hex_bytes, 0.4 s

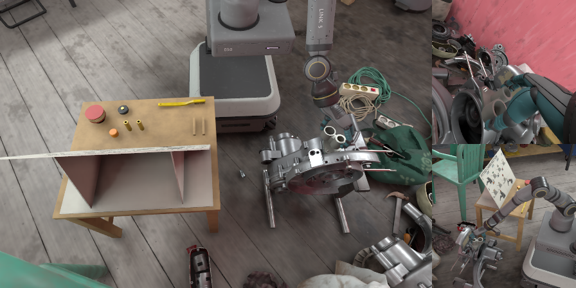R 342 631 375, 9 99 -14, 56 -16 -81, 66, tips 12 0 104, 22 78 105, 4 79 105. Base. Camera 1099, -1 88 48, 100 1 0

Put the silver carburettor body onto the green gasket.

80080080080080080000080D78A7F77EA88F7F37FE885800800800800
